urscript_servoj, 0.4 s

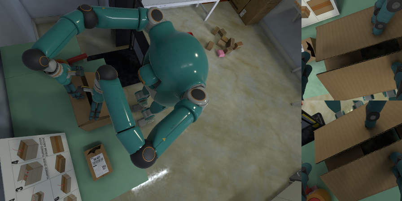R joints 103 35 -67 63 110 -111 -12, 486 -70 244, -37 1 -93, 36 93 -13, 126, tips 0 -75 145, 12 70 148, -12 74 146. L joints 102 47 -64 114 81 -98 157, 452 57 249, 33 3 -94, -32 -93 -15, 126, tips 0 74 146, 12 -74 147, -12 -74 147. Torso joints 467. Base. Camera 416 304 931, -31 -23 -92, -90 39 21
servoj([1.7975, 0.6088, -1.1659, 1.1003, 1.9170, -1.9445, -0.2171]) # right
rq_move(0) # right
set_thumb([0.000, -0.075, 0.145]) # right
set_index([0.012, 0.070, 0.148]) # right
set_middle([-0.012, 0.074, 0.146]) # right
servoj([1.7726, 0.8164, -1.1125, 1.9832, 1.4199, -1.7175, 2.7377]) # left
rq_move(0) # left
set_thumb([0.000, 0.074, 0.146]) # left
set_index([0.012, -0.074, 0.147]) # left
set_middle([-0.012, -0.074, 0.147]) # left
set_torso([0.467])
set_base([0.000, 0.000, 0.0000])

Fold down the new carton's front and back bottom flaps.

servoj([1.7628, 0.6915, -1.2365, 1.2343, 2.0361, -1.8189, -0.2413]) # right
rq_move(3) # right
set_thumb([0.000, -0.076, 0.145]) # right
set_index([0.012, 0.060, 0.151]) # right
servoj([1.7074, 0.8550, -1.1328, 1.9893, 1.3480, -1.6142, 2.6662]) # left
rq_move(25) # left
set_thumb([0.000, 0.065, 0.149]) # left
set_middle([-0.012, -0.075, 0.147]) # left
set_torso([0.466])
set_base([0.000, 0.000, 0.0002])
